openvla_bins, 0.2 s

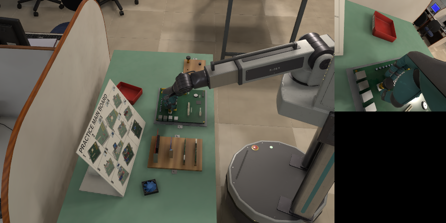R 12 -28 1663, 5 75 66, -53 -54 65, 29, tips 15 26 122, 23 69 123, 6 69 122, -9 31 75, -18 31 67. Base. Camera 1228, 0 -71 -71

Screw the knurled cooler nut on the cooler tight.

128 128 127 127 68 67 77 128 129 128 128 128 128 128 128 128 128 128 129 128 128 128 128 128 128
